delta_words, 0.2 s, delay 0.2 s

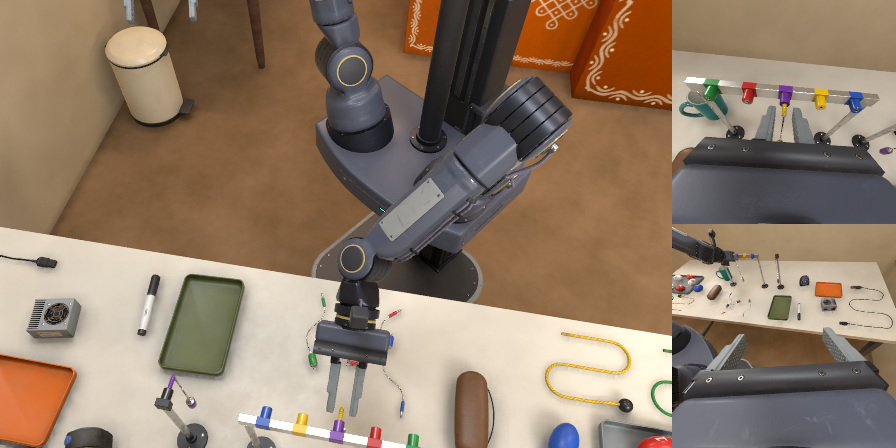R -342 688 966, 7 50 -86, -100 1 -7, 110. L 10 871 260, -16 50 -85, -98 0 18, 24. Camera 1090, 0 83 56, 100 0 0

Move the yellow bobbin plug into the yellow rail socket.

R right 0 tipaway 0 L down 1 near 3 tipaway 0
